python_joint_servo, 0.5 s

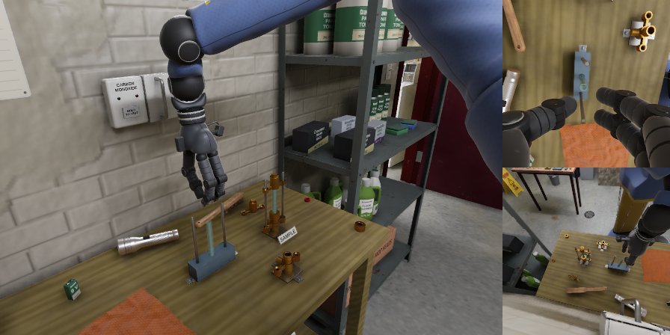R joints -37 134 33 110 -68 30 -22, 682 -420 1069, -8 1 -100, -95 29 8, 22, tips 0 -23 176, 15 21 178, -15 21 178. Torso joints 655. Base. Camera 250 100 1415, 46 -80 -39, -87 -48 -3
arm.servo_j([-0.651, 2.346, 0.572, 1.922, -1.181, 0.529, -0.380])
arm.gripper.move(0.022)
arm.move_thumb(0.000, -0.023, 0.176)
arm.move_index(0.015, 0.021, 0.178)
arm.move_middle(-0.015, 0.021, 0.178)
torso.move(0.655)
base.move(0.000, 0.000, 0.000)

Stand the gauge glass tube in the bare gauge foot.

arm.servo_j([-0.690, 2.341, 0.563, 1.927, -1.147, 0.492, -0.368])
